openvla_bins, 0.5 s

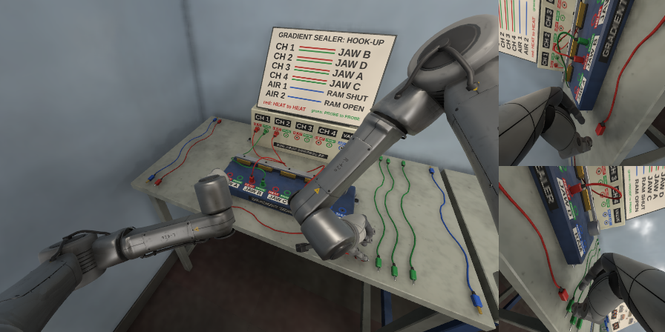R 304 222 552, 60 73 33, 38 -62 69, 14, tips 15 29 134, 16 72 136, 6 47 80, -10 43 71. L -141 88 704, -57 38 73, -45 59 -67, 15, tips 15 -29 134, 17 -72 135, 7 -47 80, -11 -43 71. Base. Head 0 41. Camera 584, 0 -75 -66

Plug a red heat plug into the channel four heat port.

128 146 144 128 127 127 36 128 128 128 128 128 128 128 128 128 128 128 128 128 145 144 128 127 127 36 128 128 128 128 128 128 128 128 128 128 128 128 128 128 128 128 128
